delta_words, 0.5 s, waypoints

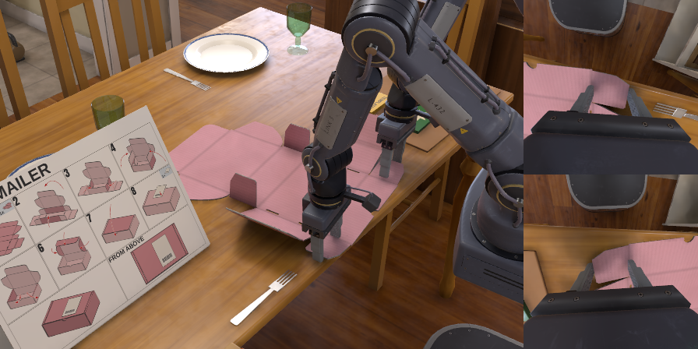R 293 921 1285, -6 99 -10, -53 -12 -84, 62. L 129 921 1024, 6 99 9, -53 11 -84, 62. Base. Camera 941, 0 59 80, 100 0 0

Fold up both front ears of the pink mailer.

R left 21 up 53 near 32 tipnear 16 tipleft 10 close 2 L right 20 up 52 away 32 tipaway 16 tipright 10 close 2 B500500500
